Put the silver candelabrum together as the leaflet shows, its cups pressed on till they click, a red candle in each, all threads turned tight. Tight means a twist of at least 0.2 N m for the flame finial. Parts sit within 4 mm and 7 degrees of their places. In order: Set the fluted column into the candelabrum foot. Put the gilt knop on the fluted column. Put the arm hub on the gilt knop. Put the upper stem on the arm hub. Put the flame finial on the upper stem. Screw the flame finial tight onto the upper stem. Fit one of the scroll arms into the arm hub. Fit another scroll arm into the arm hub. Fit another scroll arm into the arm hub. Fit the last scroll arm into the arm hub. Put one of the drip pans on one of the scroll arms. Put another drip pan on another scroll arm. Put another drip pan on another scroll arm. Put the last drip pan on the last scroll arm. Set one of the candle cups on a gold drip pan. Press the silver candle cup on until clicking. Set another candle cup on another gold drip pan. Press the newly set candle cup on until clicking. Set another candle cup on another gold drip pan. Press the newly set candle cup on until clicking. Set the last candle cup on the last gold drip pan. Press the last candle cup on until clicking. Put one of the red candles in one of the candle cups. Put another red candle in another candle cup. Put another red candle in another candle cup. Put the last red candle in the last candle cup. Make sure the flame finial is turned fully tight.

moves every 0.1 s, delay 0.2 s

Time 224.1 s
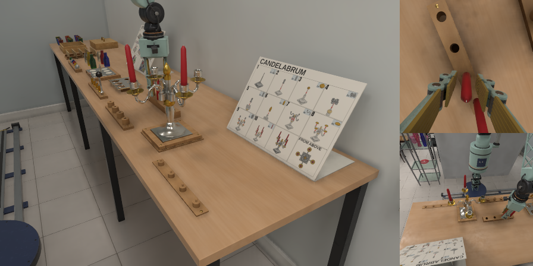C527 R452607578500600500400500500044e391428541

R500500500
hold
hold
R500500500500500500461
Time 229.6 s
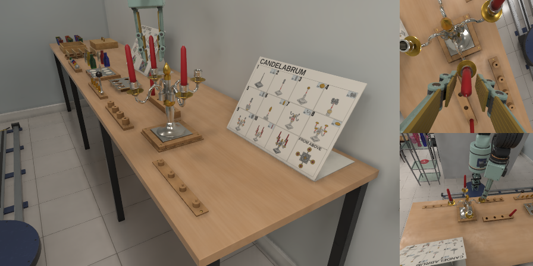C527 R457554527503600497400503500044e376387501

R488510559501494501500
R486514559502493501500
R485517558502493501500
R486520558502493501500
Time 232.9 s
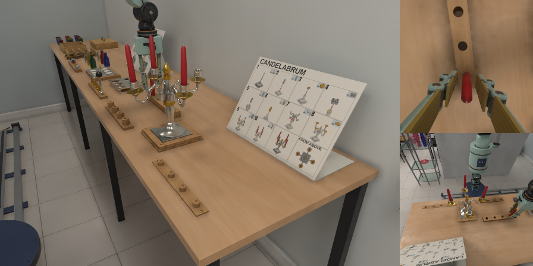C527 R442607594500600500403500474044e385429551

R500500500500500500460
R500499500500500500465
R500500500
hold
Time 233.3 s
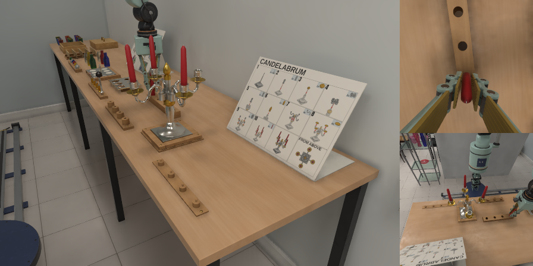C527 R442608594500600500403500474021e385429551

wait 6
R500499500
hold
hold
hold
R500488500
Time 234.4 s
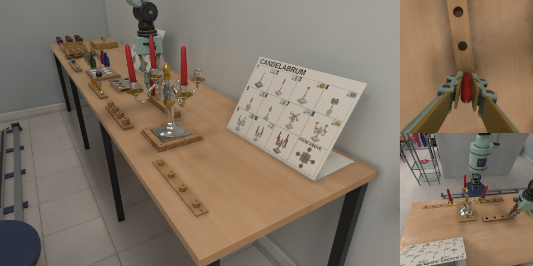C527 R442607594500600500403500474017e385429551

R500475500
R500467499
R503466497
R510461488
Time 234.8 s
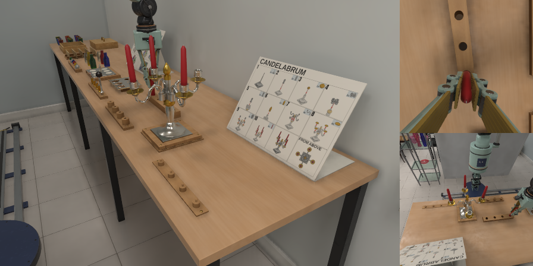C527 R442600594501600501403501474017e383425550

R519454479
R527456470
R532460463499500502500
R536465459499500502500
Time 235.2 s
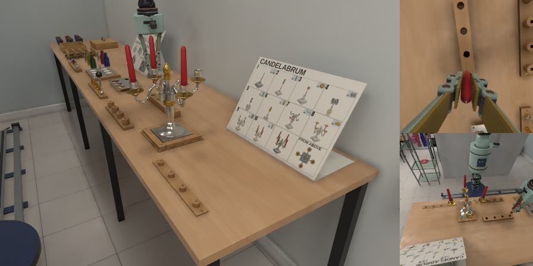C527 R448582587501600501403501474017e380414543

R538467457
R539470457499500501500
R538472456
R538475455498500501500
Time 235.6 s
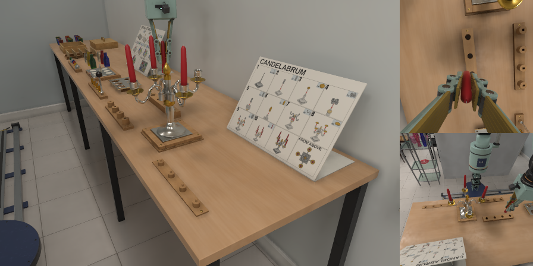C527 R463566569498600501403499474017e383407528

R538476454
R539477453
R538479452499500500500
R537481451
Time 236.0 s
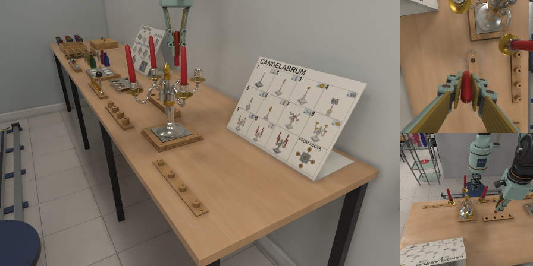C527 R480555549496600500403497474017e389406514

R536483450499500500500
R533486449
R528492450
R515502460
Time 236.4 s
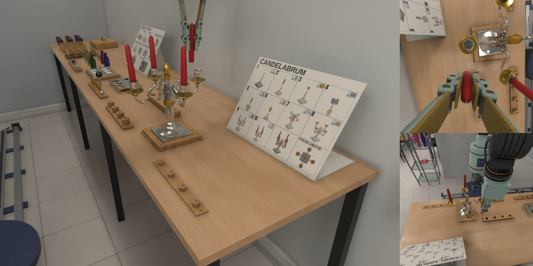C527 R495546527495600501404495474017e396409501

R502509473498500500500
R497507487
hold
hold
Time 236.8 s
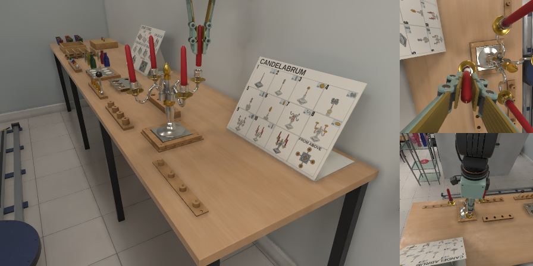C527 R501546512495600501404495474017e400412491

hold
hold
hold
R500504501500500499500
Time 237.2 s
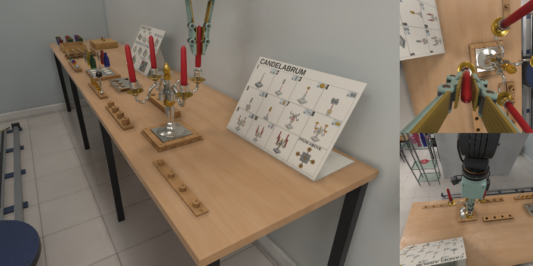C527 R500547511495600499404495474017e400411491

R500507501
R500508501
R499508500
R499510500
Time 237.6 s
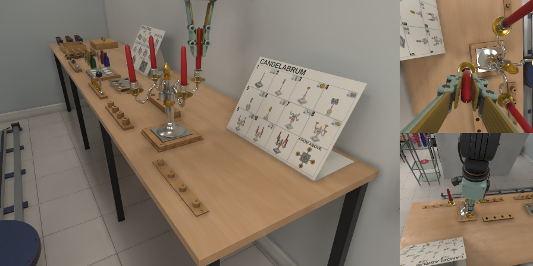C527 R500549512496600499404496474017e400412492

R499511500
R500511500
R500510499
R500506499
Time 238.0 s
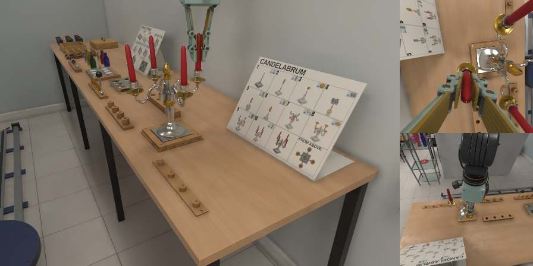C527 R500553512496600499404495474017e401413492

hold
hold
hold
R500500501500500500526
